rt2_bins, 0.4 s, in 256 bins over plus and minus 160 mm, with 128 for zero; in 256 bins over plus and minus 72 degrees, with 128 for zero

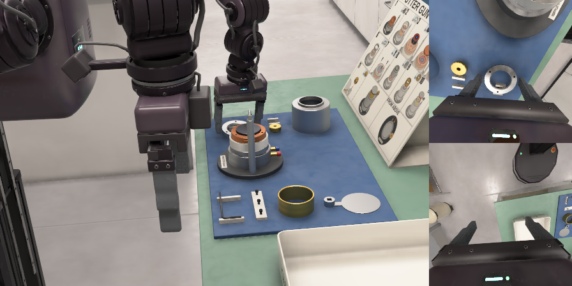R 336 -466 314, 0 0 -100, 0 100 0, 110. L 384 307 28, -11 9 -99, -96 -28 8, 83. Base. Camera 426 -1080 672, -6 89 -44, 100 4 -7

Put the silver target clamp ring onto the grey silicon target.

0 128 128 128 128 128 128 0 128 128 128 128 128 128 156 128 128 128
